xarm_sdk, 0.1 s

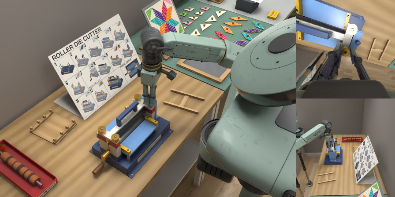R 560 -122 194, 0 -1 -100, 29 -96 1, 25. Base. Camera 59 607 1022, 42 -60 -68, -81 -58 1
arm.set_servo_cartesian([559.6, -122.4, 194.1, 179.7, 0.1, 16.8])
arm.set_gripper_position(180)
base.move(0.0, 0.0, 0.0)

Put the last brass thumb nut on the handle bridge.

arm.set_servo_cartesian([559.0, -122.4, 189.5, 179.7, 0.1, 16.8])
arm.set_gripper_position(150)
base.move(-0.1, -0.1, 0.0)
